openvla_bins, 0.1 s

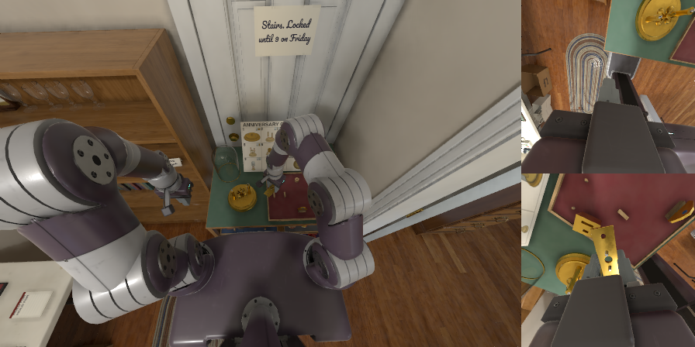R 65 68 876, 2 53 85, 77 54 -36, 34. L -267 98 625, 1 53 85, 100 -4 1, 0. Base. Camera 902, -1 -54 -84

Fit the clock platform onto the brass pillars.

110 126 122 129 138 145 61 128 128 128 128 128 128 0 128 128 128
